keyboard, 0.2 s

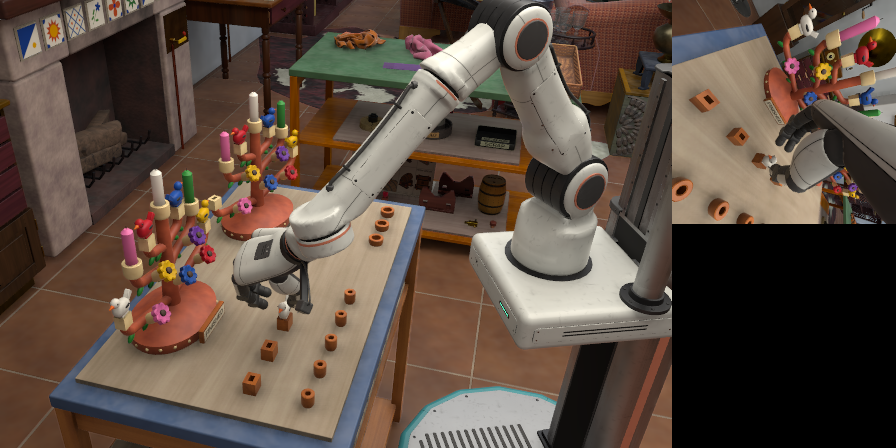R -90 774 997, 19 86 46, -96 8 25, 35, tips 21 38 177, 34 95 178, 9 94 178, -14 57 94, -30 55 85. Base. Camera 879, 1 52 85, 100 -3 0

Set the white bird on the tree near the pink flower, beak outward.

> d3 f14 w9 x1
